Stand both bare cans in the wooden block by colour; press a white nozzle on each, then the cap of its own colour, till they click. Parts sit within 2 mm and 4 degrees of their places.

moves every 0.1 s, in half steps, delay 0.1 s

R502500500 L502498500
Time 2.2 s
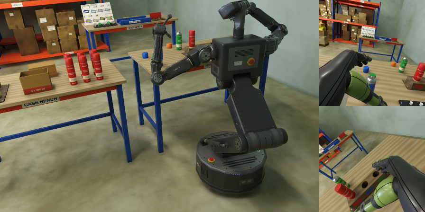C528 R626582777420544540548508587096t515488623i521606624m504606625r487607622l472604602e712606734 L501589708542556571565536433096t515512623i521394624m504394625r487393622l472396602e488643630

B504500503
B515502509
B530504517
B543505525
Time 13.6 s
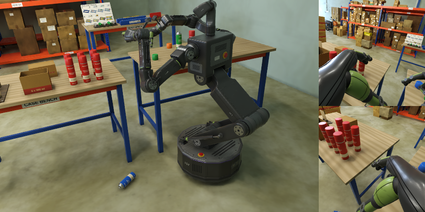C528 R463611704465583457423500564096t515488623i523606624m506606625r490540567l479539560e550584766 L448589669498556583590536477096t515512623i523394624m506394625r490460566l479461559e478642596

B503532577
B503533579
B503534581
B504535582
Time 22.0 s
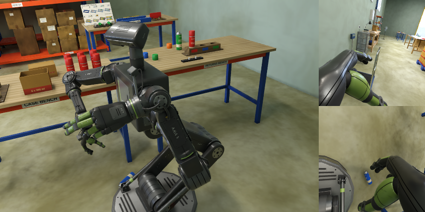C528 R399717550554582516417551523084t515497624i523596626m506597625r490540566l478539560e367629601 L442589407421556524550536579096t515512623i523394624m506394625r490460566l479461559e521643413

R495568580516510512500
R495570582516512512500
R497570582514512514500e529544538
R498568584514510514500e533546541
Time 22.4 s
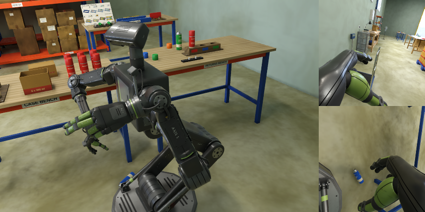C528 R398732568549585521415540535084t515497624i523596626m506597625r490540566l478539560e372637608 L442589407421556524550536579096t515512623i523394624m506394625r490460566l479461559e521643413

R498568584515510516500e532542533
R500568583513510516500e536542531
R502568583513510516500e533540525
R500568585513510516500e529536517
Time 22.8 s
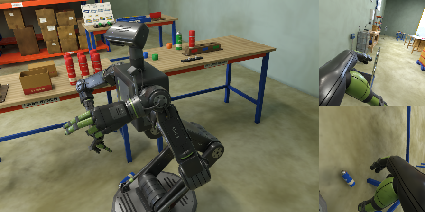C528 R398747587541587527415526545084t515497624i523596626m506597625r490540566l478539560e379646614 L442589407421556524550536579096t515512623i523394624m506394625r490460566l479461559e521643413

R502568583513510516500e536540518
R504568583513508518500e539544514
R505570580513508518500e533546501
R509572576511508518500e538550498
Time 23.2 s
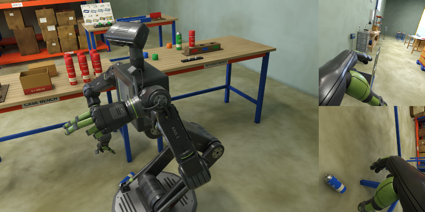C528 R398763605531589533415510552084t515497624i523596626m506597625r490540566l478539560e386655617 L443589407421556524550536579096t515512623i523394624m506394625r490460566l479461559e521643413

R512574571511508516500e546554498
R514568559508506511500
R513558540
R507532519500500502500
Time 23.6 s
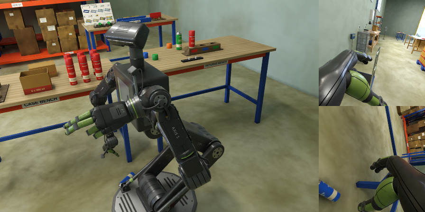C528 R401777618526589537417501556084t515497624i523596626m506597625r490540566l478539560e395666615 L443589407421556524550536579096t515512623i523394624m506394625r490460566l479461559e521643413

hold
hold
hold
hold
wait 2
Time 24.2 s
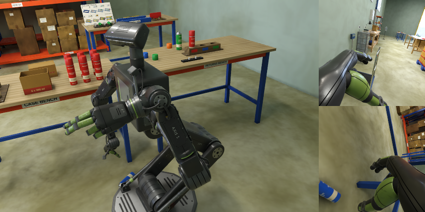C528 R402779618525589537417500556084t515497624i523596626m506597625r490540566l478539560e396667615 L443589407421556524550536579096t515512623i523394624m506394625r490460566l479461559e521643413

R500502498
hold
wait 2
R498502500 L498502500
R498508500e498508498 L498508500e500510500
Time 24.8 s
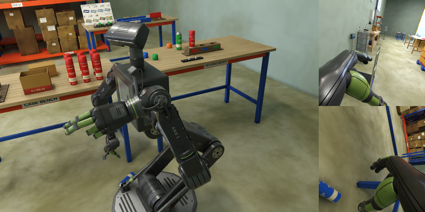C528 R402779618525589537417500556084t515497624i523596626m506597625r490540566l478539560e396667614 L443589407421556524550536579096t515512623i523394624m506394625r490460566l479461559e521643413

R500518500e498520498 L498518500e500518500
R500528500e498530500 L498528500e500528500
R500536500e500538500 L498536500e500536500
R500546500e504546497 L496546501e500546502
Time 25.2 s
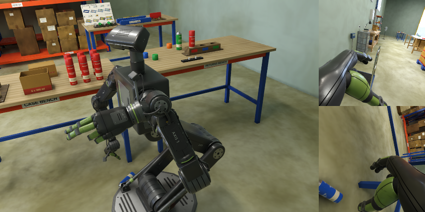C528 R402785618525589537417500556084t515497624i523596626m506597625r490540566l478539560e396673614 L443595407421556524550536579096t515512623i523394624m506394625r490460566l479461559e521649413

R500550500e505548495 L496550501e499552504
R498546500e503544495 L498546500e498546502
R498540498e500540498 L498540498e500540500
R500540498e500540500 L498538498e500538500
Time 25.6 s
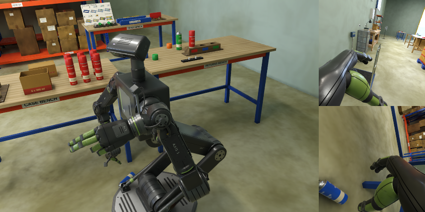C528 R402795618525589537417500556084t515497624i523596626m506597625r490540566l478539560e396683613 L443606407421556524550536579096t515512623i523394624m506394625r490460566l479461559e520659414

R500540500e500542500 L498540500e500540500
R498538500e498540502 L498538500e500538498
R498540500e498542502 L498540500e500540498
R498542500e500544500 L496542501e500542500
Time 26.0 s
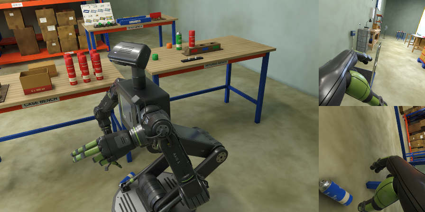C528 R402804618525589537417500556084t515497624i523596626m506597625r490540566l478539560e396692613 L443615407421556524550536579096t515512623i523394624m506394625r490460566l479461559e520668414

R500542500e502544498 L496542501e500542500
R500540500e500542500 L498540500e500540500
R500540500e500542500 L498540500e500540500
R498542500e500542500 L498540500e500542500
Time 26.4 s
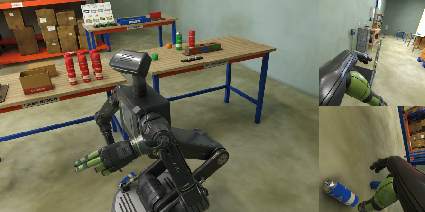C528 R402814618525589537417500556084t515497624i523596626m506597625r490540566l478539560e396701613 L443624407421556524550536579096t515512623i523394624m506394625r490460566l479461559e520678414

R500542500e500542500 L498540498e500542500
R500540500e500542500 L498540498e500540500
R500540500e500542500 L498540500e500542500
R500540500e500542500 L498540500e500542500
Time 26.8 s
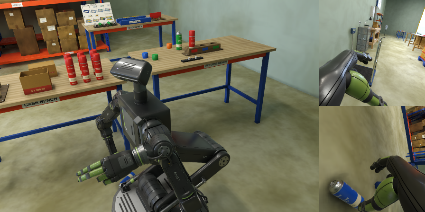C528 R402823618525589537417500556084t515497624i523596626m506597625r490540566l478539560e396710613 L442633407421556524550536579096t515512623i523394624m506394625r490460566l479461559e520687414

R500540500e500540500 L498540500e500540500
R500538500e500538502 L498536500e500538498
R498538500e500538502 L498536500e500536498
R500534500e496536503 L498534500e502534498
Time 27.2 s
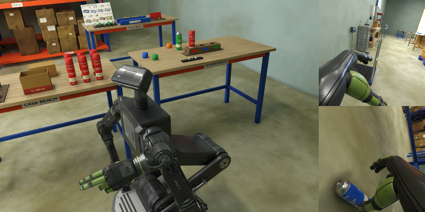C528 R402831618525589537417500556084t515497624i523596626m506597625r490540566l478539560e396719613 L443641407421556524550536579096t515512623i523394624m506394625r490460566l479461559e520695414

R500526500e495530507 L498526500e501526496
R498514500e497518505 L498514500e501514496
R500506500e498508502
hold
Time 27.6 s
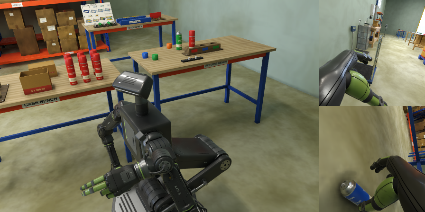C528 R401835618525589537417500556084t515497624i523596626m506597625r490540566l478539560e395723614 L443645407421556524550536579096t515512623i523394624m506394625r490460566l479461559e521699413

hold
R500504502t500501500m500499500
R510518511t500504500i500496500m500495500
R522536521
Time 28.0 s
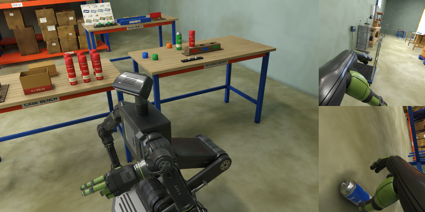C528 R402837619525589537417500556082t515499625i523595626m506595625r490540566l478539560e396724614 L443645407421556524550536579096t515512623i523394624m506394625r490460566l479461559e521699413

R531558529502500500500t500504500i500496500m501495500
R532570533t500504500i500496500m501497500
R527566530t500513500i500494500m500494499r500500499l501500499
R518554523t500502500i500498500m500499500l501500500
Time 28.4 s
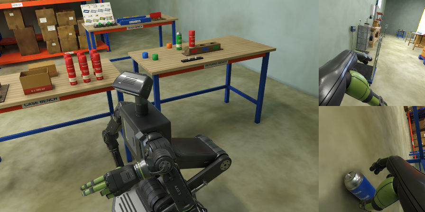C528 R409850625525589538417500556069t515505625i523589626m507589625r490540566l478539559e406734608 L443645407421556524550536579096t515512623i523394624m506394625r490460566l479461559e521699413

R511538516t501515499i500493500m500492499r500501498l500500499
R506524511t500495500i500501500m500502501r500501500l500500501
Rr500500501
R500502502
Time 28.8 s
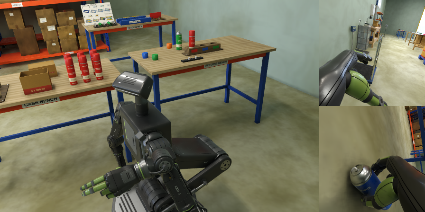C528 R410856628525589538417500556065t515508625i523588626m506588626r490541566l479539560e412738605 L443645407421556524550536579096t515512623i523394624m506394625r490460566l479461559e521699413

R500500500
R500500500500500498500
hold
hold
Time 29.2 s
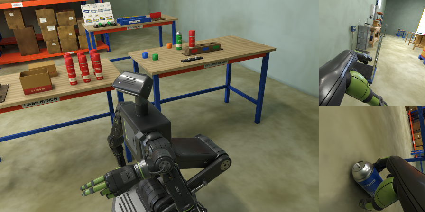C528 R410856628526589538417500556070t515505625i523589626m506590626r490540566l479539560e412738605 L443645407421556524550536579096t515512623i523394624m506394625r490460566l479461559e521699413

hold
Rt500503500i500496500m500495500
hold
Rt500504500i500496500
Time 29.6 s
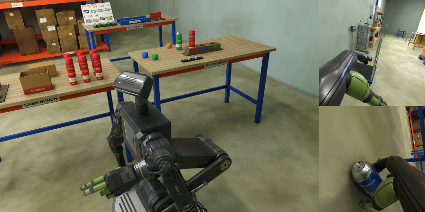C528 R410856628526589538417500556065t515506625i523586626m506587626r490540566l479539560e412738605 L443645407421556524550536579096t515512623i523394624m506394625r490460566l479461559e521699413

Rt500503500i500496500m500502500
Rt500503500i500496500
Rt500503500i500496500
Rt500498500i500495500
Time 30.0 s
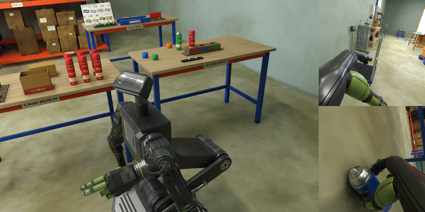C528 R411856628526589538417500556061t515509625i523582626m506588626r490540566l479539560e412738605 L443645407421556524550536579096t515512623i523394624m506394625r490460566l479461559e521699413

Ri500495500
Ri500495500
Ri500495500
Ri500495500
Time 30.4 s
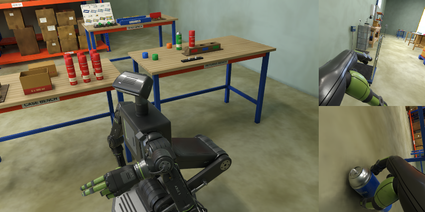C528 R410856628526589538417500556060t515507625i523576626m506588626r490540566l479539560e412738605 L443645407421556524550536579096t515512623i523394624m506394625r490460566l479461559e521699413

Ri500494500
Ri500494500
Rt500501500i500499500m500499500
Rt500512500i500495499m500494499r500500498l500500498
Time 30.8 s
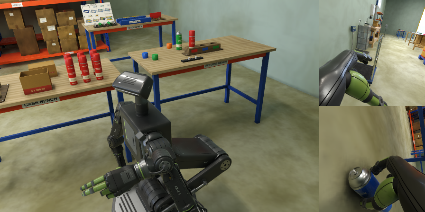C528 R410856628526589538417500556058t515507625i523571626m506588626r490540566l479539560e412738605 L443645407421556524550536579096t515512623i523394624m506394625r490460566l479461559e521699413

Rt501524497i499490497m500488498r500500497l501500497
Rt502532494i498485495m500485497
Rt502529495i498483495r500500497l501501497
Rt503530493i497474493m500489498r500500497
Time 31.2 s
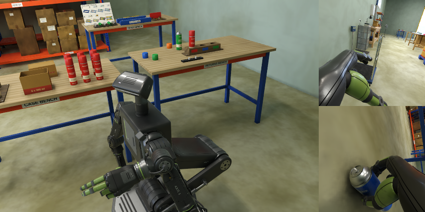C528 R411856628526589538417500556046t515514624i524574626m506576624r490540563l479539557e412738605 L443645407421556524550536579096t515512623i523394624m506394625r490460566l479461559e521699413

Rt503530493i497472493l501501498
Ri497473493r500500497l500500498
Rt504532493m499492498l500500498
hold
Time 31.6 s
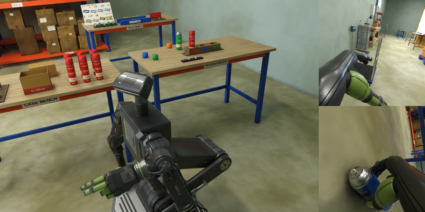C528 R410856628526589538417500556045t514513625i524572626m507574624r490540560l479540554e412738605 L443645407421556524550536579096t515512623i523394624m506394625r490460566l479461559e521699413

R500498500t504533492r500501497l500501498e497498494
R500490500e497492494 L498492500e500492500
R500480498e499482496 L498482500e500482500
R498470500t505533492r500501499l500501499e500472500 L498470500e500472500
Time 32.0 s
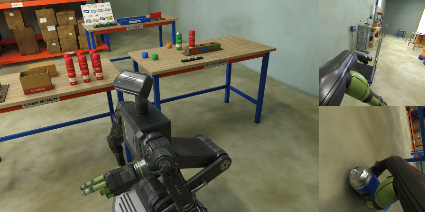C528 R411854628526589538417500556045t514513624i525572626m506574624r490541557l478541552e412736604 L443643407421556524550536579096t515512623i523394624m506394625r490460566l479461559e521697413

R498460500e498462500 L498462500e500464500
R500452500e495454505 L498454498e500456498
R500444500r499501499e489448510 L498446498e499448496
R500446500e491450508 L498448500e499450496
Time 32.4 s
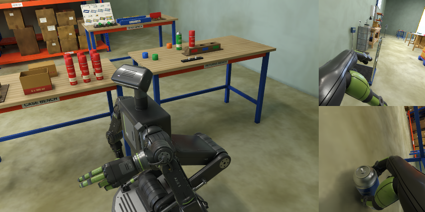C528 R411844628526589537417500556045t515513624i525572626m506573624r490542557l478542551e411727605 L443633407421556524550536579096t515512623i523394624m506394625r490460566l479461559e521687413

R498450500e495452505 L498452500e500452498
R500456500e498456502 L498456500e500456500
R500458500e502460498 L498460500e500460502
R500454500e500456500 L498456500e500456500
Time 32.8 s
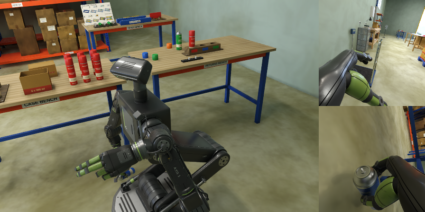C528 R410834628526589538417500556045t515513624i525572626m506573624r490542556l478542551e410717606 L443624407421556524550536579096t515512623i523394624m506394625r490460566l479461559e521677412

R500452500e498454502 L498454500e500454500
R498458500e502458498 L498458500e500458500
R500458500e502460498 L498458498e500460500
R502456500e500458500 L498456498e500458500
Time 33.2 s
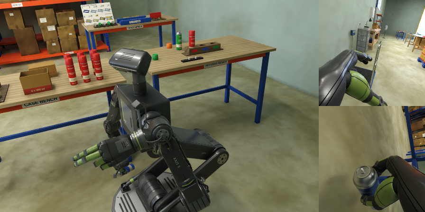C528 R411825628526589537417500556045t515513624i525572626m506573624r490542556l478542551e410707605 L443614407421556524550536579096t515512623i523394624m506394625r490460566l479461559e521668412

R500454500e498456502 L498456500e500456500
R500456500e498458500 L498456500e500458500
R498458500e500458500 L498458500e500460500
R498460500e502460498 L496460501e500462500
